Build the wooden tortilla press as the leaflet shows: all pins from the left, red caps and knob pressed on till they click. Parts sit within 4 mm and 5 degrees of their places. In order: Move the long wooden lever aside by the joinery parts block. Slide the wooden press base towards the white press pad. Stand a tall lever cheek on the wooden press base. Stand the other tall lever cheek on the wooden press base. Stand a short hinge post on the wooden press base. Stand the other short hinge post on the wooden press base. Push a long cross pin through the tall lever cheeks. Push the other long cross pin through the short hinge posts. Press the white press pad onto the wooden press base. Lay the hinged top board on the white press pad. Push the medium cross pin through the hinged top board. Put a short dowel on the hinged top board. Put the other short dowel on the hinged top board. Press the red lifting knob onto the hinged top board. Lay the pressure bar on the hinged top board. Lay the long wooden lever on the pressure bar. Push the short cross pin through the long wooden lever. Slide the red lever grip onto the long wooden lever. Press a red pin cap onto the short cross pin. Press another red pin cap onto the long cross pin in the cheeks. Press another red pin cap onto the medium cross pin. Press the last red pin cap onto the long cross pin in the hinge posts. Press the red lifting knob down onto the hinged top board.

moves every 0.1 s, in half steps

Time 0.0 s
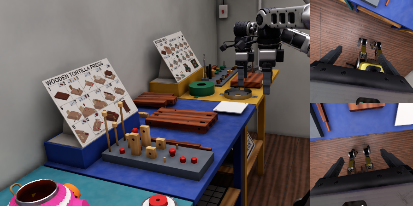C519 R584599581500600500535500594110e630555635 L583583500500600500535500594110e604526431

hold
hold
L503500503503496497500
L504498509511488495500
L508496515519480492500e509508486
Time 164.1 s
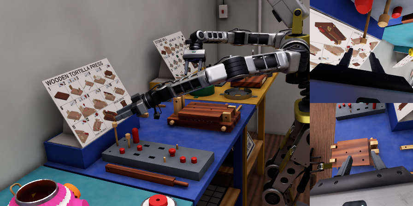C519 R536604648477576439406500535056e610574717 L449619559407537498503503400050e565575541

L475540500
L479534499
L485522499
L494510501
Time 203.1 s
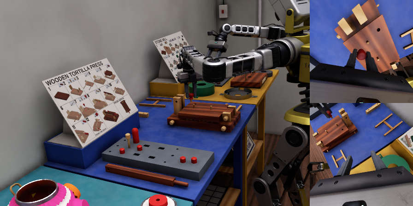C519 R568604708450576459436500577056e666574731 L533627628500600500598500519026e548578558

L531528604500572502500
L522534575502552501500
L514538542502530500500
L506526515
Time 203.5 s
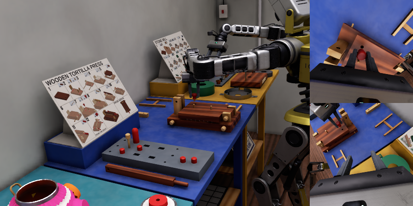C519 R568604708450576459436500577056e666574731 L538634645500600500598500479026e542580573

L501510504500502500500
L500500500
hold
hold
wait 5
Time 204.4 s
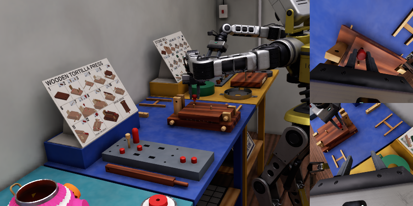C519 R568604708450576459436500577056e666574731 L538636645500600500598500478026e542580573

L501504498
L501508498500498500500
L502510500
L500512500
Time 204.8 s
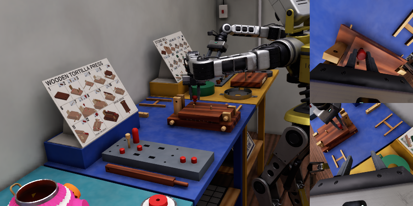C519 R568604708450576459436500577056e666574731 L538637645500600500598500479026e542581573

L500512500
L500512500
L500514500
L500512500
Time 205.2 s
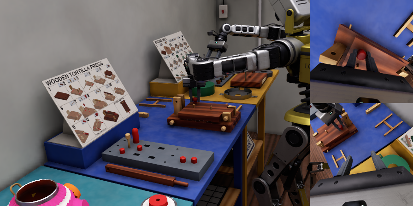C519 R568604708450576459436500577056e666574731 L538640645500600500598500479026e542581573

L500510500
L500512500
L500512500
L500516500
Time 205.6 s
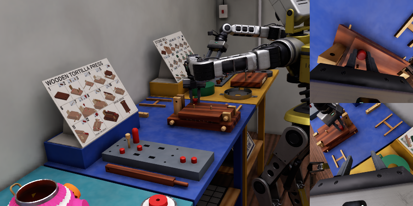C519 R568604708450576459436500577056e666574731 L538641645500600501598501479026e542582573

L500520500
L500520498500500500500
L500514498
L501508498
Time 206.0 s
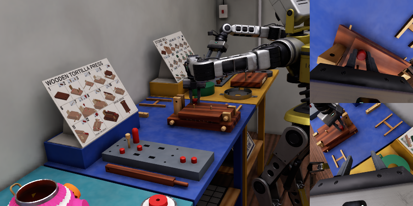C519 R568604708450576459436500577056e666574731 L538641645499600501598501479026e542582573

L501504498
L500500498
L500496498
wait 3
L500500500500500500500
hold
hold
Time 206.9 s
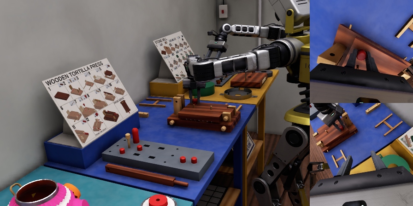C519 R568604708450576459436500577056e666574731 L538641645499600501598501479026e542582573

hold
L500500500500500500513
hold
hold
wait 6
